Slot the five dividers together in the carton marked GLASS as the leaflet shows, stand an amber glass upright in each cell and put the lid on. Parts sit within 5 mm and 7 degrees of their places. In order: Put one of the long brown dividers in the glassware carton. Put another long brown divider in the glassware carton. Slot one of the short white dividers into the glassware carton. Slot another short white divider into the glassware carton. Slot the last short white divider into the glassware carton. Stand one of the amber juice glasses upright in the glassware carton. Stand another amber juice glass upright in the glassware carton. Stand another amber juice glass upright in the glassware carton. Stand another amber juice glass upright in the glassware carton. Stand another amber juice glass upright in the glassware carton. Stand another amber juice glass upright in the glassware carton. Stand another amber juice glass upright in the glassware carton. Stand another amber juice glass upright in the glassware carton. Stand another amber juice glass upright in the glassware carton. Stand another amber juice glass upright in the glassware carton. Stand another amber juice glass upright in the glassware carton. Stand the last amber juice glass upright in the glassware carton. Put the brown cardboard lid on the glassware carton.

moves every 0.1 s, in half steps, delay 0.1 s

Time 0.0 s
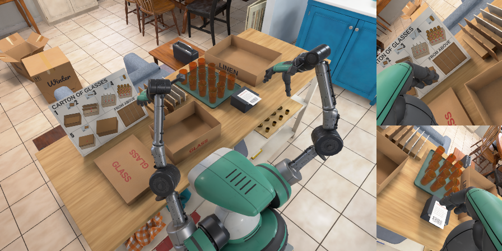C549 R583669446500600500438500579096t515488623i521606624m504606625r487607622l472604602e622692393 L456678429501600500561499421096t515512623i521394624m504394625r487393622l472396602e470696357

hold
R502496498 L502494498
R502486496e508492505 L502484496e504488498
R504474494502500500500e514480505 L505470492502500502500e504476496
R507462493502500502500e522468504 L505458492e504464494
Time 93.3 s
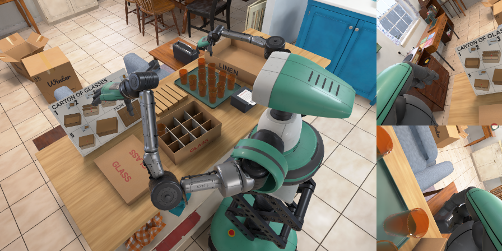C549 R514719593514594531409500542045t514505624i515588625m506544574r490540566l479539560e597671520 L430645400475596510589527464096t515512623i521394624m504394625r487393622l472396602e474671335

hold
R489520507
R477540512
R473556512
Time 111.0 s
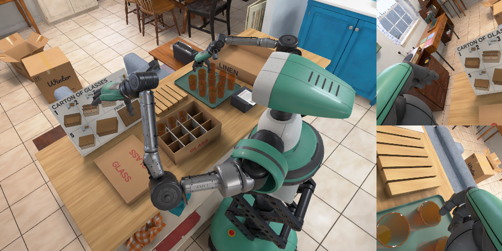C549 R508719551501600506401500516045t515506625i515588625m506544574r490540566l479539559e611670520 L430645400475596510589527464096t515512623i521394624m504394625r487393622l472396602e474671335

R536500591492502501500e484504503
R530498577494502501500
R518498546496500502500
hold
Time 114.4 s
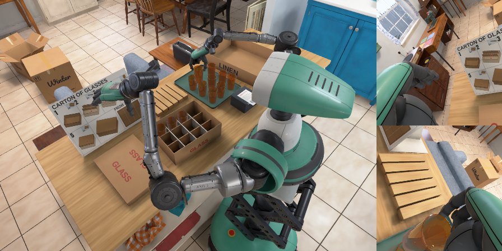C549 R502706532500600500401500516032t515513624i515577625m507545563r490541557l478541551e609665519 L430645400475596510589527464096t515512623i521394624m504394625r487393622l472396602e474671335

R478498384500498500500
R478498384500498500500
R478498384
R478498384498496500500e460472493
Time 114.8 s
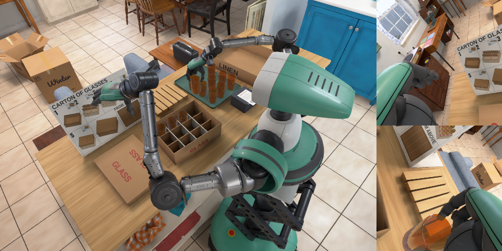C549 R497706509500600500401500515032t515513624i515577625m507545562r490542556l478542551e606662519 L430645400475596510589527464096t515512623i521394624m504394625r487393622l472396602e474671335

R479498390e457470490
R482498404e457470488
R488500431e467482491
R495498467
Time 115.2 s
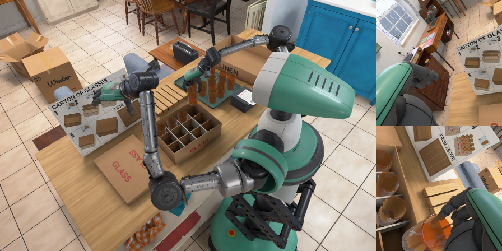C549 R493706488500600500401500513032t515513624i515577625m507545562r490542556l478542551e598656517 L430645400475596510589527464096t515512623i521394624m504394625r487393622l472396602e474671335

hold
hold
hold
R500530500500502500500
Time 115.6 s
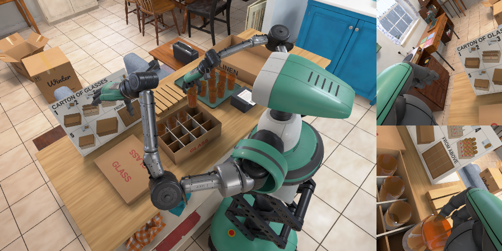C549 R493706486500600500401500513032t515513624i515577625m507545562r490542556l478542551e596655516 L430645400475596510589527464096t515512623i521394624m504394625r487393622l472396602e474671335

R500562498500504500500
R500588498500504500500
R500590500e489526507
R502586500e488522505
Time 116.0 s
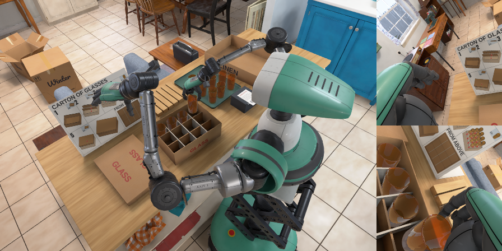C549 R493719486500600500401500515032t515513624i515577625m507545562r490542556l478542551e595658517 L430645400475596510589527464096t515512623i521394624m504394625r487393622l472396602e474671335

R502572500
R502556498
R502540498t501511499i501488498r500501500
R502522500t500504500i500496500
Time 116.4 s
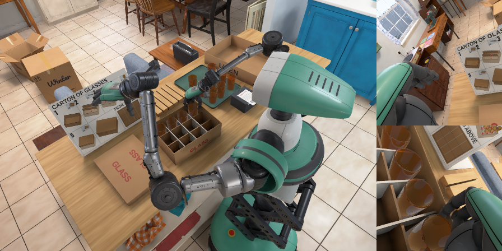C549 R493733486500600500401500515032t515513624i515577625m507545562r490542556l478542551e592663518 L430645400475596510589527464096t515512623i521394624m504394625r487393622l472396602e474671335

R502510500t500499500i500501500r500499500
Rt500499500r500499500
R502502500t500498500i500502500
Rt500498500i500502500
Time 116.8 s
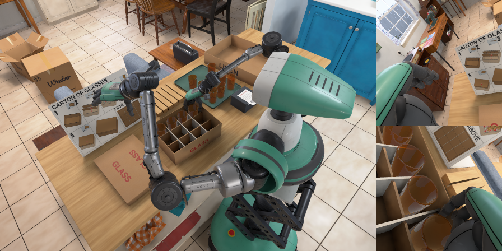C549 R493735485500600500401500515035t515512624i515578626m507545562r490542556l478542551e592664518 L430645400475596510589527464096t515512623i521394624m504394625r487393622l472396602e474671335

Rt500497500i500503500
Rt500499500i500503500m500500501
R500486498i500503500m500499503r500499502l500499501
R500462498m500499503
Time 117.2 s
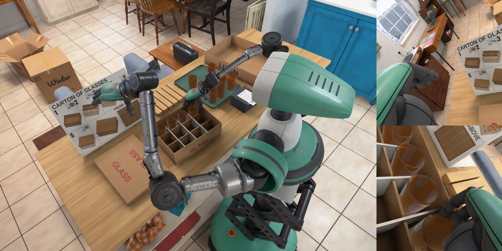C549 R493735486500600500401500515038t515510625i515582626m507545563r490542556l478542551e592665518 L430645400475596510589527464096t515512623i521394624m504394625r487393622l472396602e474671335

R503438508t500496500i500506500m500499505l500499503
R510422527500502500500m500500506r500500504e532472497
R522432552m500500506r500499504l501499506
R531458579500504500500m500500505l501500504
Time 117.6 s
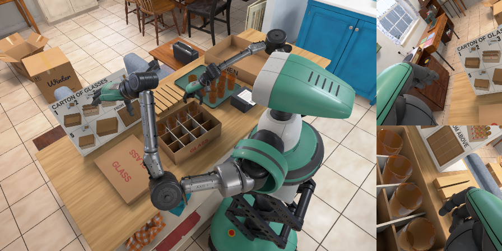C549 R494723489499600500401499516044t515507625i515587626m507544570r490541560l478540554e595661518 L430645400475596510589527464096t515512623i521394624m504394625r487393622l472396602e474671335

R540486600r500500502l500500503
R543498608500504498500m500500502r500500502l500500502
R543500606500504498500
R541498604500506500500r500500502e548522498
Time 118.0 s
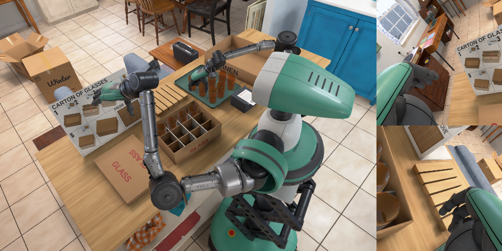C549 R502719509500600500402500518045t515506625i515588626m507543574r491540563l478540558e608665519 L430645400475596510589527464096t515512623i521394624m504394625r487393622l472396602e474671335

R541498604500506500500r500500502e545516496
R541500606l500499501e539514495
R543502606500504500500r500500502e528518496
R541500606500506500500e524514496
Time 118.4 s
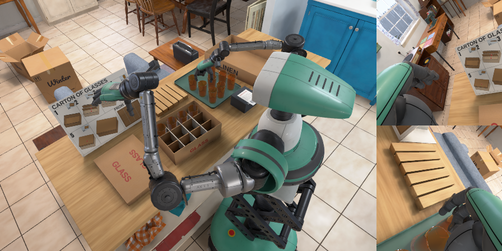C549 R511719530500600499402500521045t515506625i515588626m507543574r491540565l478539559e618669519 L430645400475596510589527464096t515512623i521394624m504394625r487393622l472396602e474671335

R541498606502506500500l501500500e516510497
R541498606502504500500
R543498604502504500500
R543498604500506498500
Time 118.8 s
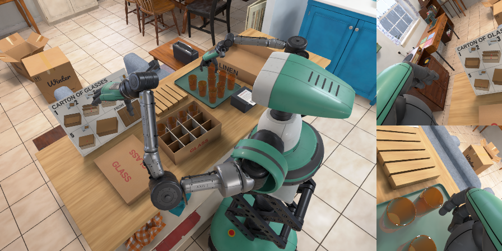C549 R519719551499600500403500525045t515506625i515588626m507543574r491540566l479539560e622671518 L430645400475596510589527464096t515512623i521394624m504394625r487393622l472396602e474671335

R543500606500506498500
R541500606
R538500600502504500500e473496506
R535498587502504500500e469494507
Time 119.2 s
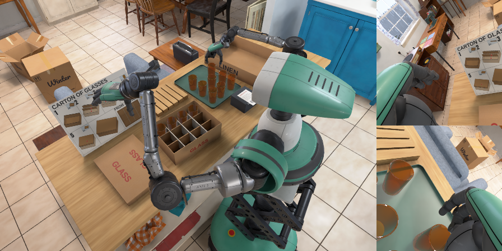C549 R527719573500600499404500528045t515506625i515588626m507543574r491540566l479539559e619672519 L430645400475596510589527464096t515512623i521394624m504394625r487393622l472396602e474671335

R525498560502504500500e478496504
R514500529e488500503
Re498500500
hold
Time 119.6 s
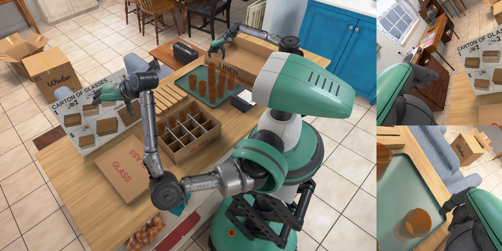C549 R532719583500600500404500530045t515506625i515588626m507543574r491540566l479539559e614671519 L430645400475596510589527464096t515512623i521394624m504394625r487393622l472396602e474671335

hold
hold
hold
R484520497
R469540491
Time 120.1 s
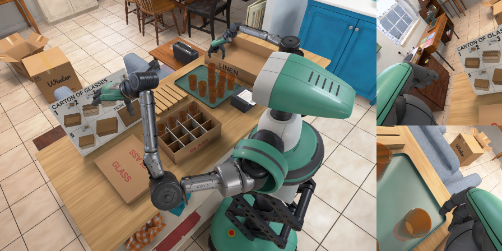C549 R531719583500600500405500530045t515506625i515588626m507543574r491540566l479539559e614671519 L430645400475596510589527464096t515512623i521394624m504394625r487393622l472396602e474671335

R463556489
R469556491t500502500i500498500
R482552494t500504500i500496500
R492540497
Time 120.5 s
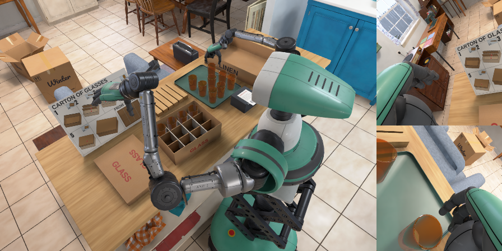C549 R525729581500600500405500530044t515506625i515588626m507543574r491540566l479539559e610673520 L430645400475596510589527464096t515512623i521394624m504394625r487393622l472396602e474671335

R500522500t500504500i500496500
Rt500503500i500496500
Rt500504500i500496500
Ri500495500
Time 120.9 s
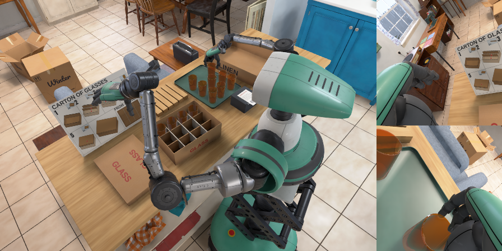C549 R524734581500600500405500530037t515511625i515582626m507543574r491540566l479539559e609675520 L430645400475596510589527464096t515512623i521394624m504394625r487393622l472396602e474671335

Rt500503500i500495500
Rt500504500i500495500
Rt500503500r499500499
Rt500509499i501491499m500500498r499500498l500500498
R500490500t501514498i502486498m500500497r500500497
R500474500t501514498m500500497r500500497l501500497e502486498
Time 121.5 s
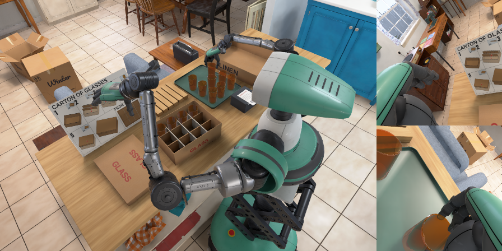C549 R524734581500600500405500530032t515514624i515578626m507544573r490540565l479539558e609675520 L430645400475596510589527464096t515512623i521394624m504394625r487393622l472396602e474671335

R500448500t501516498i502484497m500500497r500500497e502476498
R500422500i501484497m500500497r500500497l501500498
R497400494m500500497r500500497l500500498
R493390485
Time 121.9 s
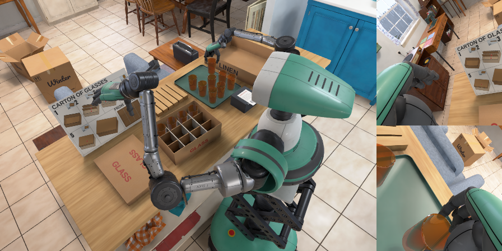C549 R524723581500600500405500530031t515514624i515577625m507544569r490540561l479539556e609671520 L430645400475596510589527464096t515512623i521394624m504394625r487393622l472396602e474671335

R483404460m500500497r500501497l500500498
R468436429
R456468404m500500497r500501498l500501498e518486496
R453488394498498500500e516490495
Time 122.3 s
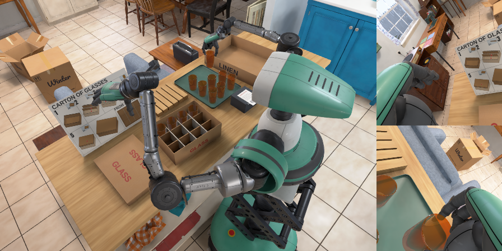C549 R520707571500600500405500530031t515514624i515577625m507544566r490540558l479539553e612667519 L430645400475596510589527464096t515512623i521394624m504394625r487393622l472396602e474671335

R451498391m500501498r500501498e508490497
R451500391l500501499e500490498
R453498392e494484497
R453498390500498500500m500501499r499501499l500501499
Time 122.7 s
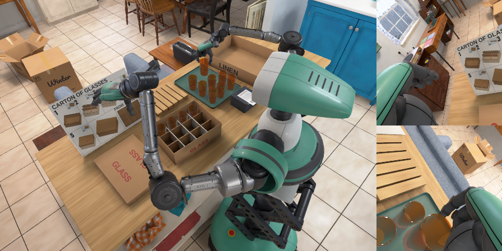C549 R510706549500600500404500529031t515514624i515577625m507545563r490541557l478541552e614665519 L430645400475596510589527464096t515512623i521394624m504394625r487393622l472396602e474671335

R451498389
R451500391
R451498391e462476497
R453498392498498500500e456472494
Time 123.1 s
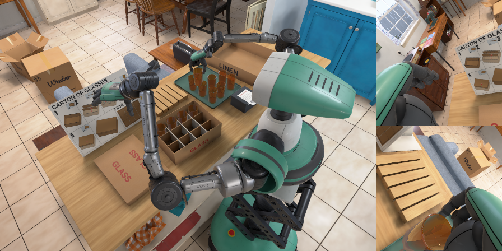C549 R500706527500600500404500528032t515514624i515577625m507545562r490542556l478542551e610661518 L430645400475596510589527464096t515512623i521394624m504394625r487393622l472396602e474671335

R453498392e449470492
R453498392e441466487
R451498391
R453498392
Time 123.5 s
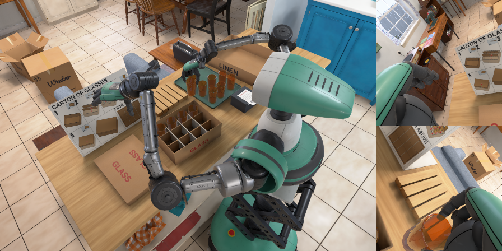C549 R491706505500600500404500528032t515514624i515577625m507545562r490542556l478542551e599655517 L430645400475596510589527464096t515512623i521394624m504394625r487393622l472396602e474671335

R453498392500498500500
R453498392e426470470
R451498391e423468461
R451498391e422470455
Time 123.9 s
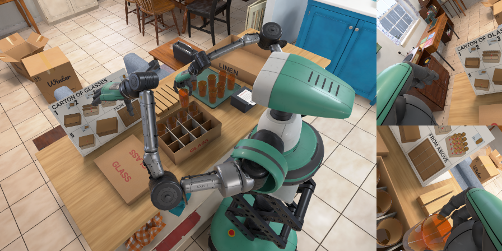C549 R481706483501600500404501527032t515514624i515577625m507545562r490542556l478542551e585649512 L430645400475596510589527464096t515512623i521394624m504394625r487393622l472396602e474671335

R451498391500498502500e422480453
R453498392e420482445
R453500394e425486441
R453498394e425490435
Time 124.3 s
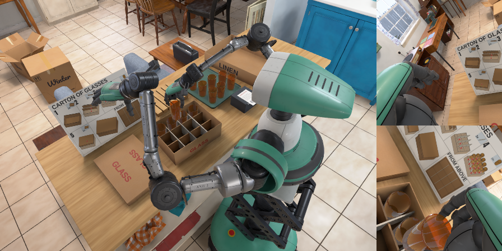C549 R471706461500600500404500526032t515514624i515577625m507545562r490542556l478542551e569644502 L430645400475596510589527464096t515512623i521394624m504394625r487393622l472396602e474671335

R455496398e431494434
R460498406
R472498431
R487500465
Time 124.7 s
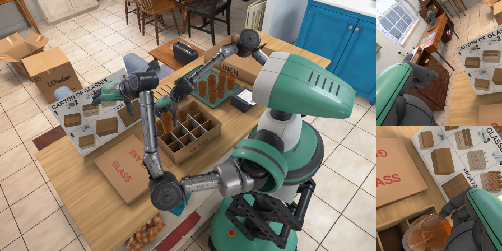C549 R463706441500600500403500526032t515514624i515577625m507545562r490542556l478542551e555643488 L430645400475596510589527464096t515512623i521394624m504394625r487393622l472396602e474671335

hold
R502498502
hold
R500502500500498500500
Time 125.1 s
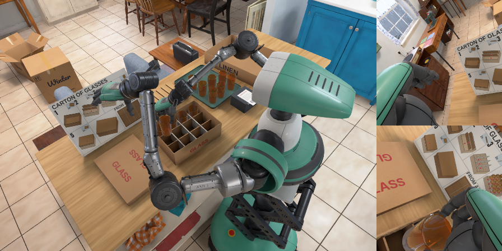C549 R462706439500600500404500526032t515514624i515577625m507545562r490542556l478542551e552644485 L430645400475596510589527464096t515512623i521394624m504394625r487393622l472396602e474671335

R502528498
R502560498
R502584498e484524499
R502592500e480526494
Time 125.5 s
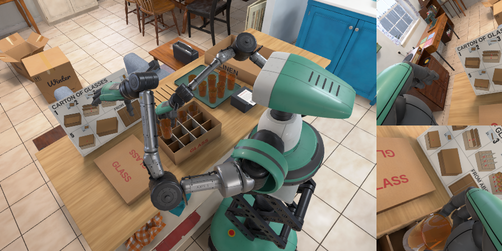C549 R462714439500600500403500525032t515514624i515577625m507545562r490542556l478542551e551646486 L430645400475596510589527464096t515512623i521394624m504394625r487393622l472396602e474671335

R502584500
R502572500e482542504
R502554500e487544511
R502540500t500512499i501488499r500501500e491538511
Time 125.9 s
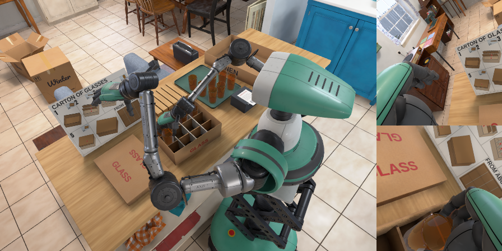C549 R462731439500600500403500525032t515514624i515577625m507545562r490542556l478542551e547652486 L430645400475596510589527464096t515512623i521394624m504394625r487393622l472396602e474671335

R502522500t500504500i500496500e496520506
Rt500499500i500501500r500499500
R502502498t500499500i500501500r500499500
Rt500498500i500501500
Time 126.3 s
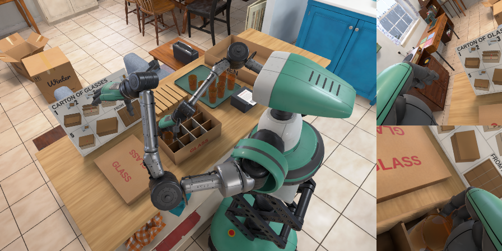C549 R462735439500600500403500526034t515513625i515579626m507545562r490542556l478542551e546657487 L430645400475596510589527464096t515512623i521394624m504394625r487393622l472396602e474671335

Rt500498500i500502500
Rt500497500i500503500
Rt500498500
R500486500t500499500m500499505r500499502l500499501
R500460500t500501500m500499506r500499506l501498505
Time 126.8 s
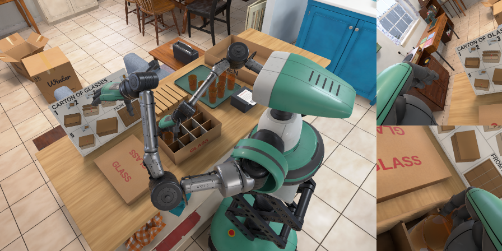C549 R462735439500600500403500526039t515510625i515582626m507545562r490541556l478542551e546657487 L430645400475596510589527464096t515512623i521394624m504394625r487393622l472396602e474671335

R503436512t500496500i500506500m500500506r500499505l500499504
R511422533m500500506l500499503e534464523
R521434562m500499505r500500502l500500502e549470540
R531462589500498500500m500499504r500500502e562482555
